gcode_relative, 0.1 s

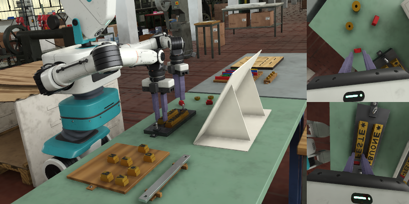R 378 12 26, 0 0 -100, 99 -12 0, 24. L 370 275 38, 0 0 -100, 76 -66 0, 38. Camera 908 -1158 496, -41 86 -30, 91 40 -10

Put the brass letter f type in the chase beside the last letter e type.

T1 G91 G1 X0.0 Y0.0 Z0.0 A0.0 B0.0 C0.0 S38.3
